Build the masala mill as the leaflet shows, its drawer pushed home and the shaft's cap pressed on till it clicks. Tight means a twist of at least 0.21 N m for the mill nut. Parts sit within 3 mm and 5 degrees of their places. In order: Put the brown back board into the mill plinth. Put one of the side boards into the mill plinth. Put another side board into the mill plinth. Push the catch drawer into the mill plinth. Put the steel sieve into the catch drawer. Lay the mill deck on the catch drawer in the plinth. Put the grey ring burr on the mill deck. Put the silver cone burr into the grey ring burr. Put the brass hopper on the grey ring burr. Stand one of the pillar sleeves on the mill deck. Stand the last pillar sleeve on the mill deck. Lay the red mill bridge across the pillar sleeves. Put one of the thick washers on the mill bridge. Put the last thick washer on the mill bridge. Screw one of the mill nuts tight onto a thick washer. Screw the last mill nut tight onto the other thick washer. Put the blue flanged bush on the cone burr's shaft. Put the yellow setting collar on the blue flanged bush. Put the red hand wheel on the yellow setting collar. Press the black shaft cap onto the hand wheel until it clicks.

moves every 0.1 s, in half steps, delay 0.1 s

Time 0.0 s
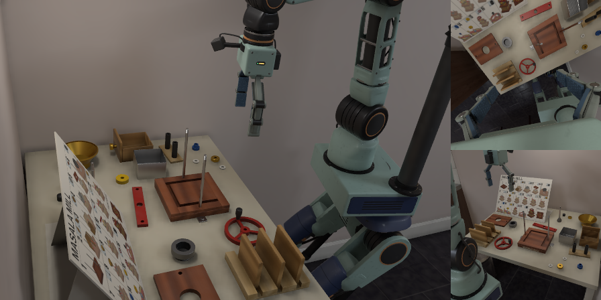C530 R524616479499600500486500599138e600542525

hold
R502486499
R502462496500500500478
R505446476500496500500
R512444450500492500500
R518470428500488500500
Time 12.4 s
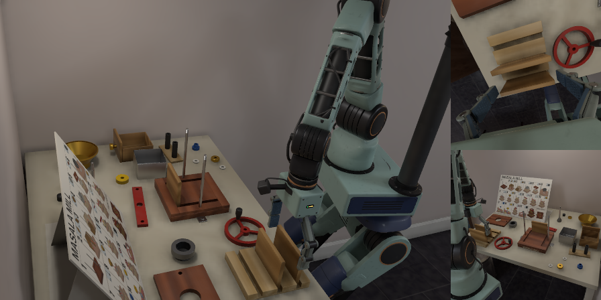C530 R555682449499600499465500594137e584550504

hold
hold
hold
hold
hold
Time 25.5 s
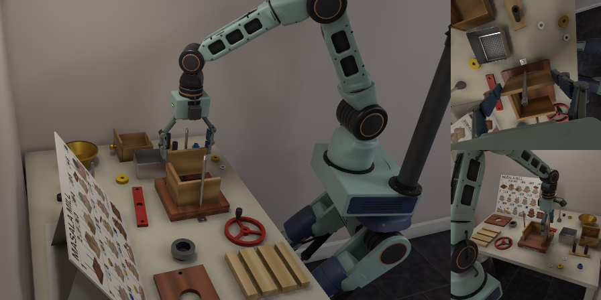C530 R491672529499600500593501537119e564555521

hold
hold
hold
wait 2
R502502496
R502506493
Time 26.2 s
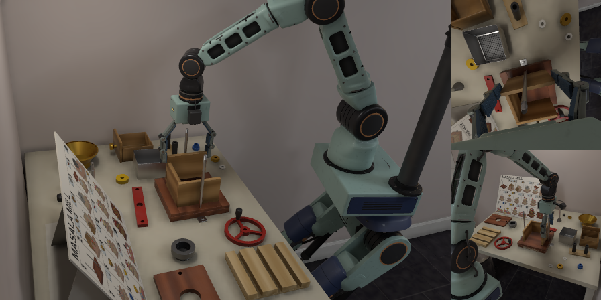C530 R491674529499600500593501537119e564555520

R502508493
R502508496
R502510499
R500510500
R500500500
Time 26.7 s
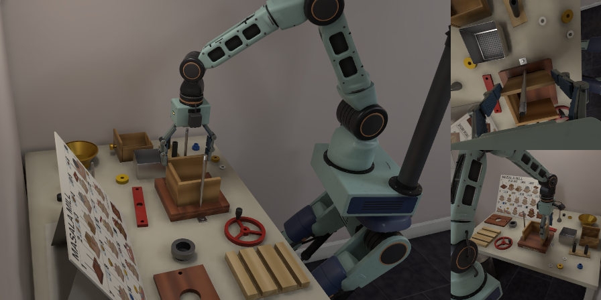C530 R491676528499600500593501537119e563555520

hold
hold
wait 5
R501498502
R501500502
R500504500
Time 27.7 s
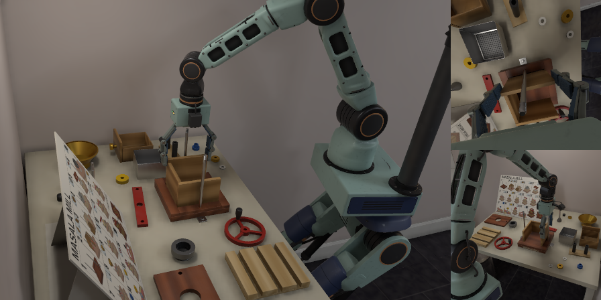C530 R491675528499600500593501537119e564555520

R499508498
R500512500
R500514500
R500500500500500500500
hold
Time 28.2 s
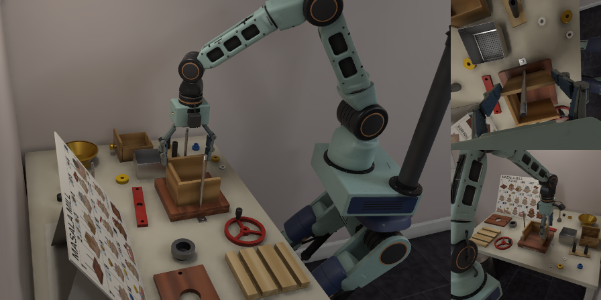C530 R491676528500600500593500536119e563556520

hold
hold
hold
hold
R500500500498500501500
R499502498
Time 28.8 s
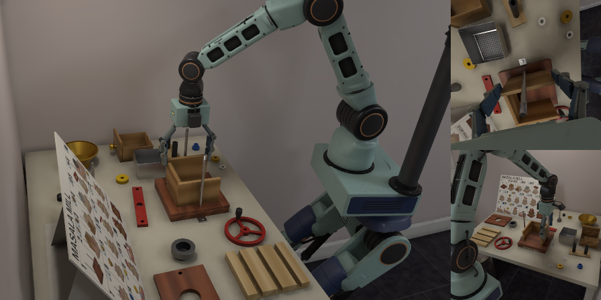C530 R491676528500600500593500537119e563556520

R500504497
R500506497
R502506499
hold
R503506500
R503504500
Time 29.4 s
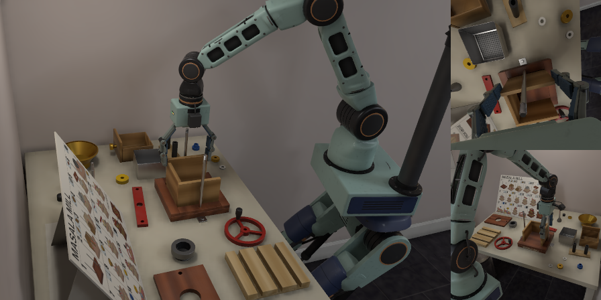C530 R491676528500600500593500537119e563556520

R501504502
hold
R498506501
hold
R497504500
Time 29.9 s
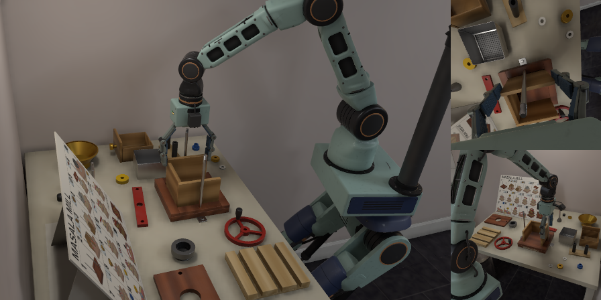C530 R491676528500600500593500536119e563556520

R499504498
R500504497
hold
R502504496
R503504498
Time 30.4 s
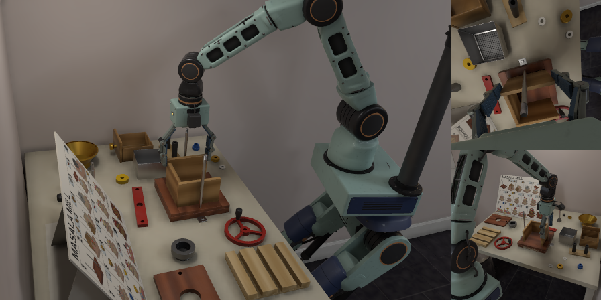C530 R491676528500600500593500536119e563556520

R504504499
hold
R504504502
R502504503
R501506504
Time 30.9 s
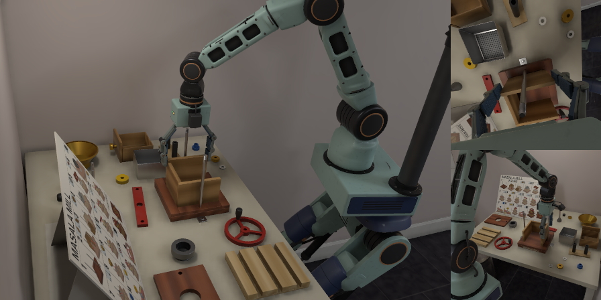C530 R491676528499600499593501537119e563555520

R500506503
R498504501
R499502498
R499502498
R502504499
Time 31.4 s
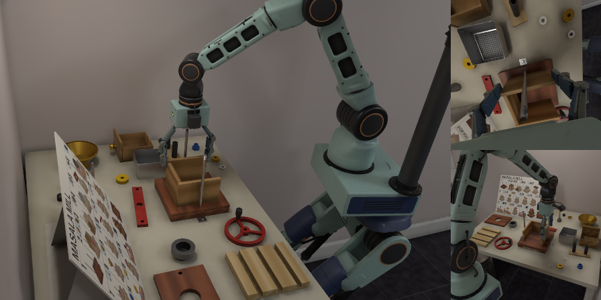C530 R491677528499600500593501537119e563556520

R503502500
hold
hold
R502502499
R502504499
hold
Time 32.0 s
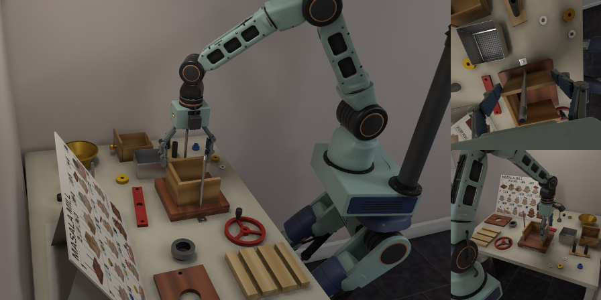C530 R491677528499600500593501537119e563556520

R503504500
hold
hold
hold
R500500500500500500512
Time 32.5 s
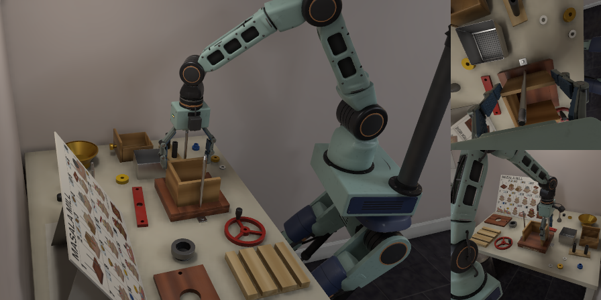C530 R491678528499600500593501537119e563556520

hold
R500500500
hold
hold
hold
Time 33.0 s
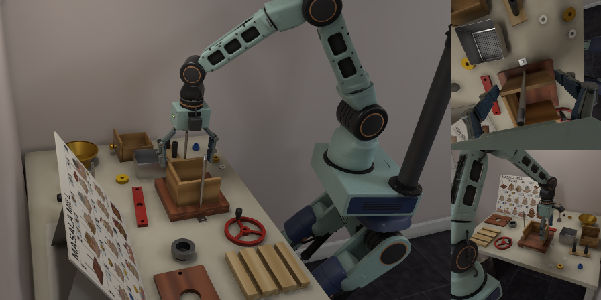C530 R491678528499600500593501537131e563556520

R500476500
R500452500
R500426500
R500412500
R500406500
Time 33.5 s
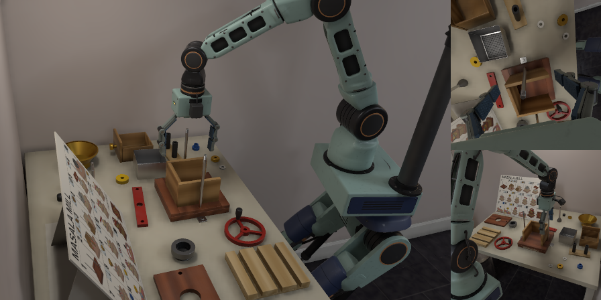C530 R491663528498600500593502537131e570552521

R498406501
R496406501
R492408503500500497460
R475420517502500499460
R453440531503500500460
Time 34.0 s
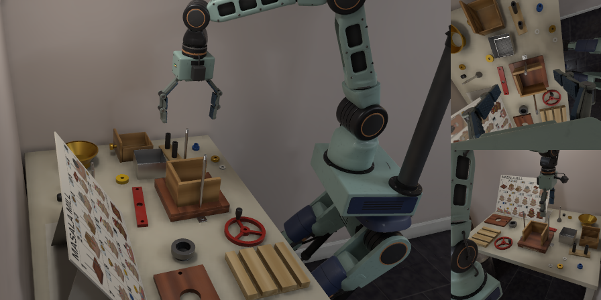C530 R489638529498600500593501537118e575549523

R434478543506500501460
R421512548506500501460
R411540555506500501460
R405556560505498504460
R402562562506498505500
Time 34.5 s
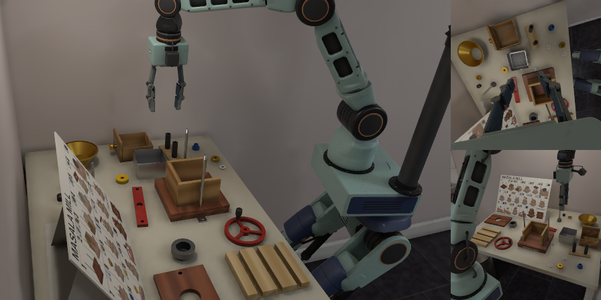C530 R468641543498600505593500537047e555561525

R402562562506500505500
R402562562506500505500
R403562561506498505500
R414556556506498505500
R424554548506500505500
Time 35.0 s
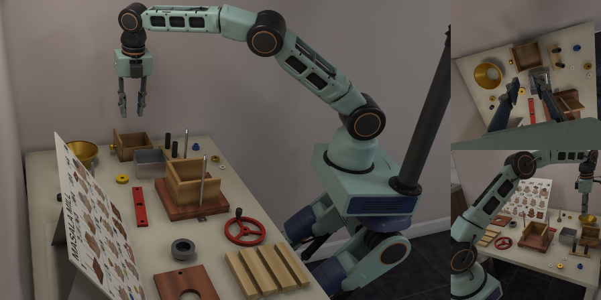C530 R443656560496599511592499538036e532587534

R444556535
R466558521502500503500
R483548511
R492536503
R498518501
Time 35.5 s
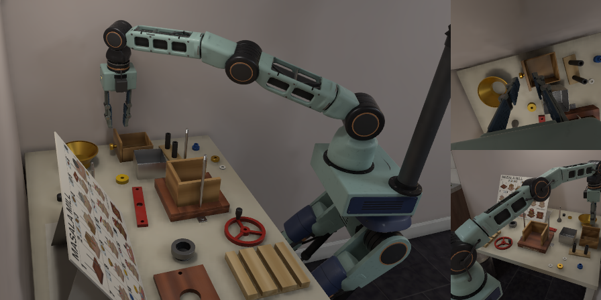C530 R435669565495599513592500538036e525604540

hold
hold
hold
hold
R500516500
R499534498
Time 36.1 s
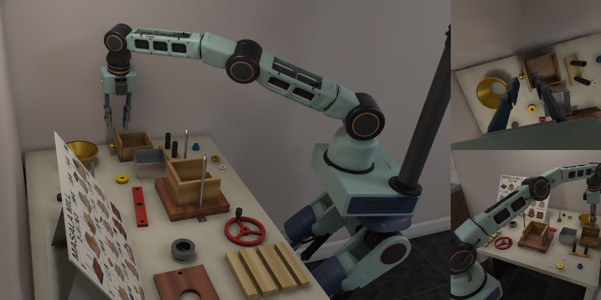C530 R435670565494599513592500538036e526603539

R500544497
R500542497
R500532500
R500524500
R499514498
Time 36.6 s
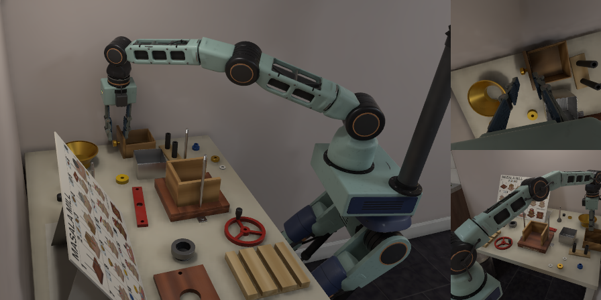C530 R435680565494599513592500538036e525605538

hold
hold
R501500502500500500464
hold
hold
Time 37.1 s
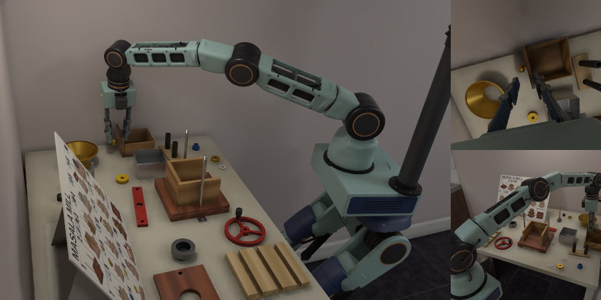C530 R435682565494599513592500538028e525605538

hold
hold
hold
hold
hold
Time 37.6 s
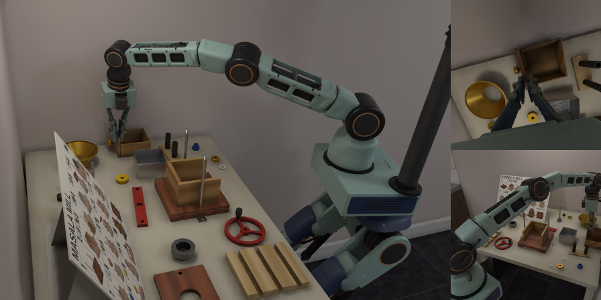C530 R435682565494599513592500538007e525605538

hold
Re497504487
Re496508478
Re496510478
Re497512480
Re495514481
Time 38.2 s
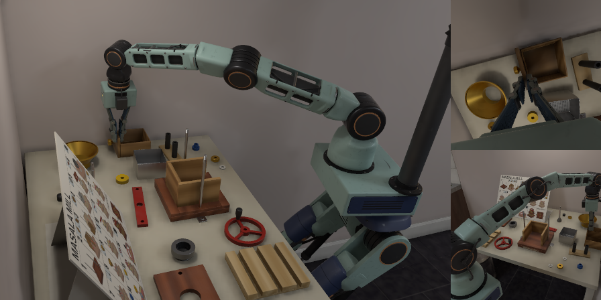C530 R435682565494599513592500538007e524607533

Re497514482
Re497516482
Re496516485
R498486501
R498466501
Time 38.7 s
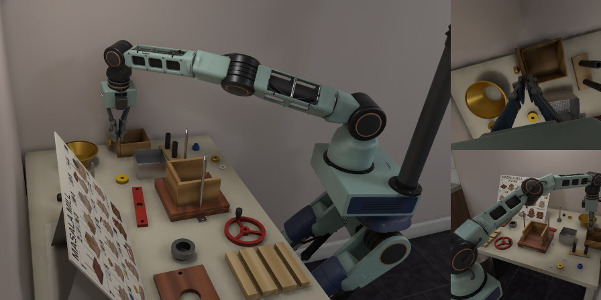C530 R435681565494599513592500538007e523610530

R507442500500494500500
R521426494499482498500
R541424484499464496500
R566438477500444490500e539414440
R585444470499428488500e554406436
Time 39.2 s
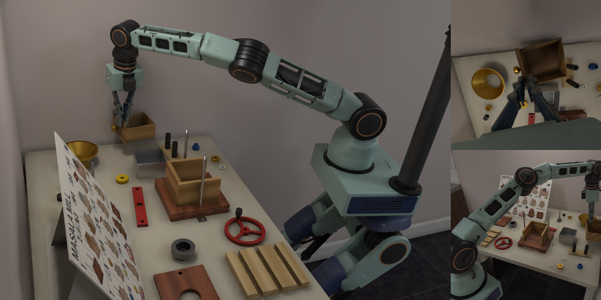C530 R443664562494599511579498561007e530593522

R596444467497418487500
R600444466497412487500
R602444465497412487500
R602442465496412488500
R600440466496412491500
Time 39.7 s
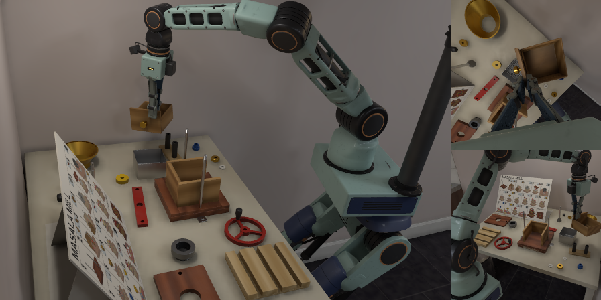C530 R470649553497600504511496599007e551566514

R600442466494412492500e594424511
R600442466495412494500e596432517
R594446468494414495500
R590452469494418495500
R589460472493420498500
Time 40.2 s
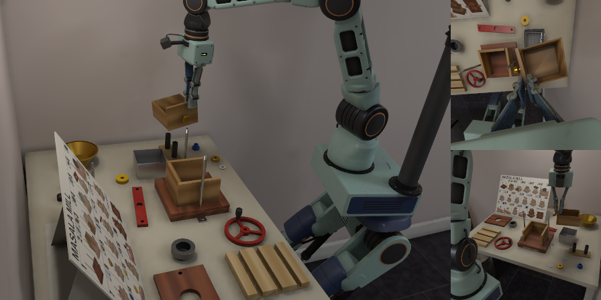C530 R496635543500600497435502576007e579548520

R593464470493418498500
R599472465490416497500
R598486463490418497500
R582506472492424499500
R571530478493434500500
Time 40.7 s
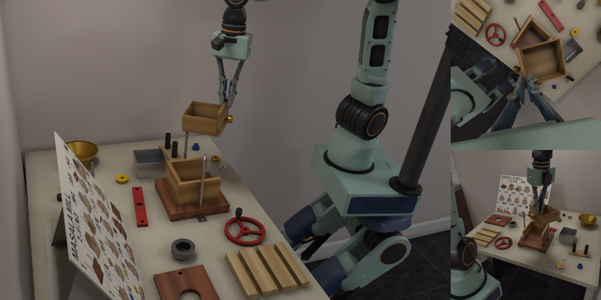C530 R520630534502600492401503512007e604541533

R564556479493442500500
R560578479494448502500
R551588484494456502500
R539586488494466502500
R524584492497478502500
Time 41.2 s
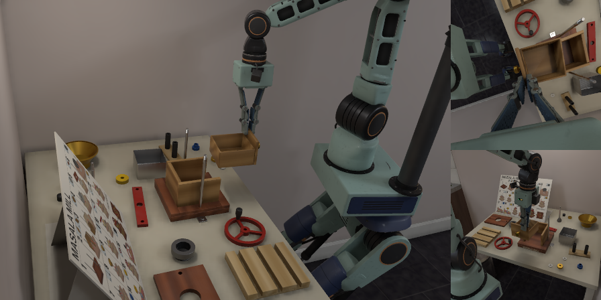C530 R534651529505599488406500467007e609541536

R512584496
R504580499
R498570501
R498556501498500501500
R500540500
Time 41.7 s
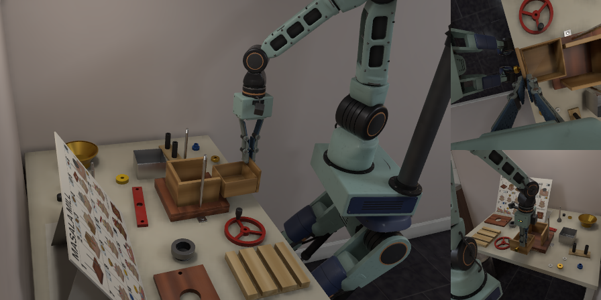C530 R536672529505599488407500463007e596542528

R500522500
hold
R500502500
hold
hold
hold
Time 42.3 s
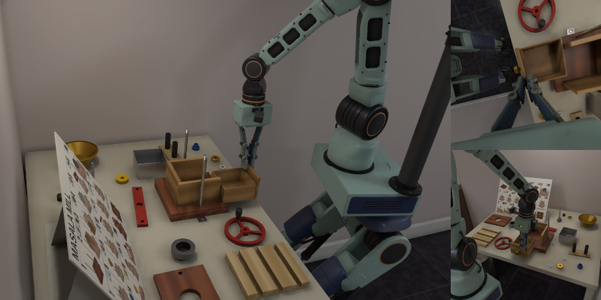C530 R536674529504599487407499463007e594543527

R495500516500500497500
R490498530502500496500e482504486
R490498533
R494500525
R496500518502502499500
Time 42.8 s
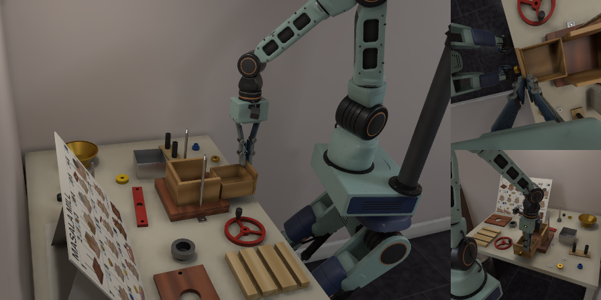C530 R534674535505599488407500463007e591543525

hold
hold
hold
hold
R497502500
R494502499
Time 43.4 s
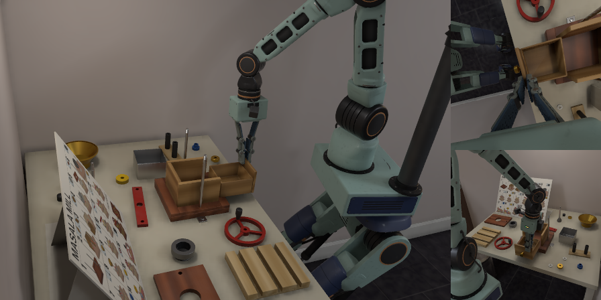C530 R534674536505599488407501464007e591544525

R492502499
R492502499
R490502497
R490502497
R492502496
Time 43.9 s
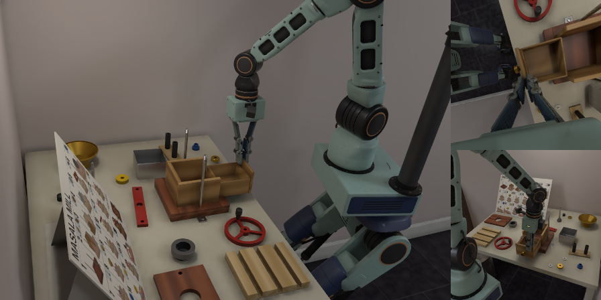C530 R532674535505599489407501464007e589544524

R492502496
R494502495
hold
hold
hold
R480502490
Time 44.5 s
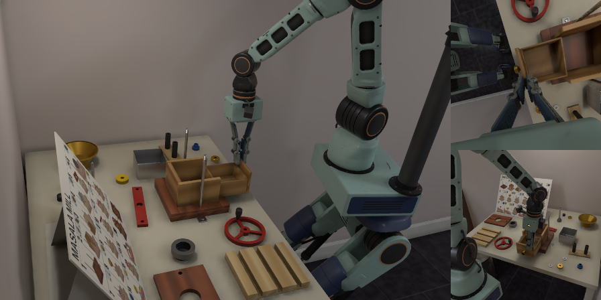C530 R530674535505599489407501464007e588544524

R458502482
R445502477
R441502475
R439502473
R443502475
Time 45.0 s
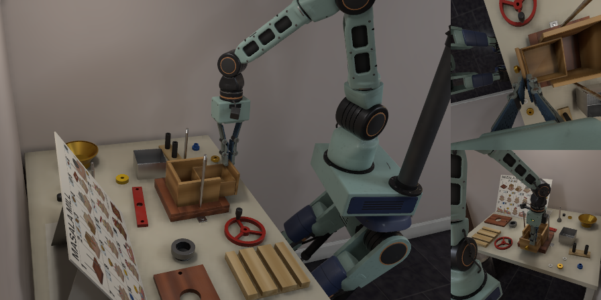C530 R518674530506599489407502464007e577549518

R455502481
R469502486e478514481
R484502492
hold
hold
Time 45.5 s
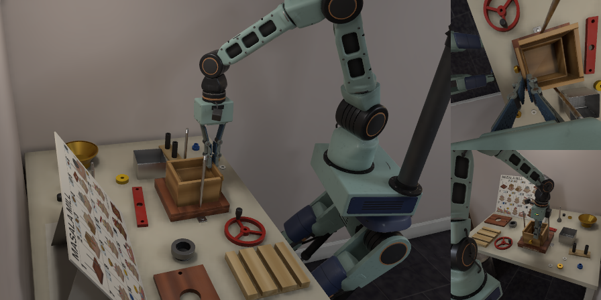C530 R509674526506599489407501464007e573552514

hold
R497502500
R493502498
R491502494
R491500494
R491500494
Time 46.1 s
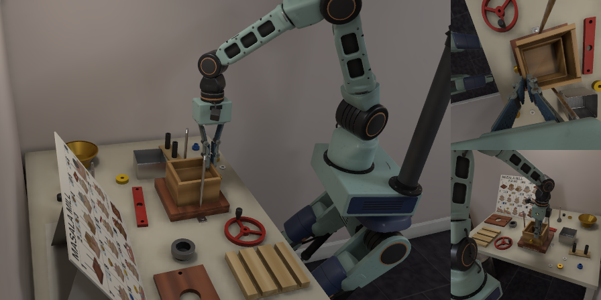C530 R508674526505599489407501464007e572552514

R489500496
R492502496
R493502498
hold
R500500500
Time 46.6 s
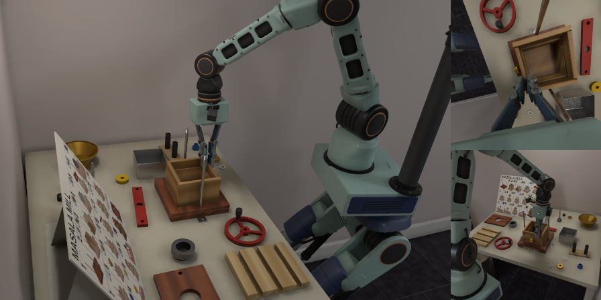C530 R506674525506599489407501463007e570553513

hold
hold
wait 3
R501500502
R505500504
R509500506
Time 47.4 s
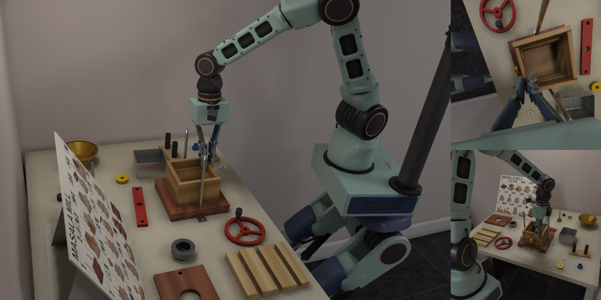C530 R507674525505599489407501463007e571552514

R509500506
R501500502
R494500499
R490500497
R492500496
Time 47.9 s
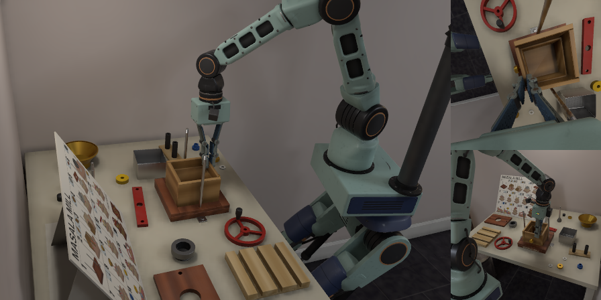C530 R507674526506599489407501463007e571552514

R493502498
R495502496
R495502496
hold
R500502500
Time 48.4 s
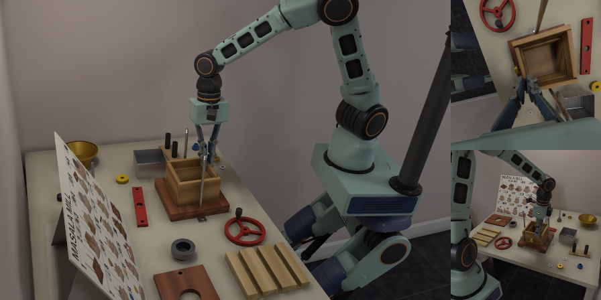C530 R506674525506599489407501463007e570553514

hold
hold
R499500498
hold
hold
R502500499
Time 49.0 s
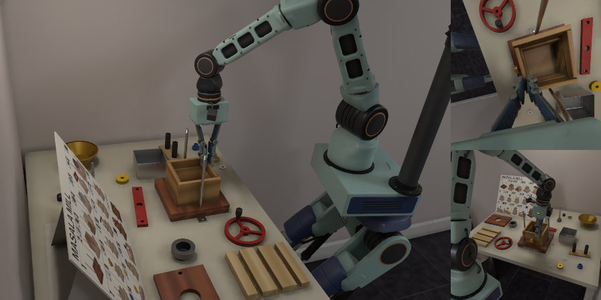C530 R506674525506599489407501463007e570553514

R506500498
R510500500
R511500502
hold
R499500498
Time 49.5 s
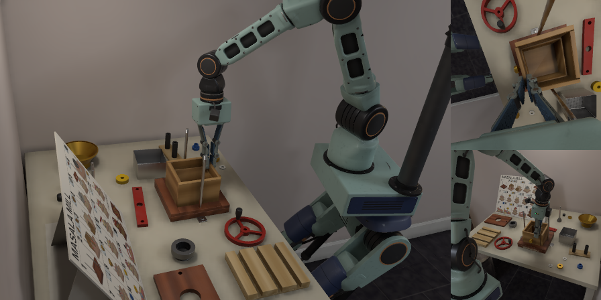C530 R508674525505599489407501464007e572552514

R492500496
R489500496
R492502496
R495502496
hold
